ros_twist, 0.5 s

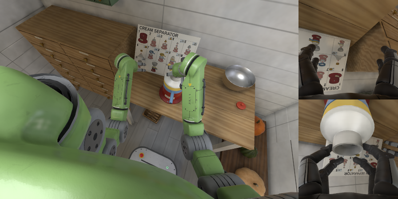R 582 68 216, 56 24 -79, -40 92 0, 63, tips 18 -41 147, 18 39 147, -18 19 144, -18 -19 144. L 575 357 132, 59 26 -77, -40 92 0, 126, tips 19 83 141, 18 -83 141, -18 -83 141, -18 83 141. Base. Camera 93 27 735, 44 19 -88, 40 -92 0

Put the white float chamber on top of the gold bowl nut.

right_twist: {linear: {x: 0.000, y: 0.000, z: 0.000}, angular: {x: 0.00, y: 0.00, z: 0.00}}
right_gripper: {position: 0.067}
right_thumb: {thumb_x: 0.000, thumb_y: -0.022, thumb_z: 0.003}
right_index: {index_x: 0.002, index_y: 0.031, index_z: 0.004}
right_middle: {middle_x: 0.000, middle_y: -0.011, middle_z: -0.003}
right_ring: {ring_x: 0.000, ring_y: 0.011, ring_z: -0.003}
left_twist: {linear: {x: 0.000, y: 0.000, z: 0.000}, angular: {x: 0.00, y: 0.00, z: 0.00}}
left_gripper: {position: 0.126}
left_thumb: {thumb_x: 0.000, thumb_y: 0.000, thumb_z: 0.000}
left_index: {index_x: 0.000, index_y: 0.000, index_z: 0.000}
left_middle: {middle_x: 0.000, middle_y: 0.000, middle_z: 0.000}
left_ring: {ring_x: 0.000, ring_y: 0.000, ring_z: 0.000}
cmd_vel: {linear: {x: 0.000, y: 0.000}, angular: {z: 0.000}}
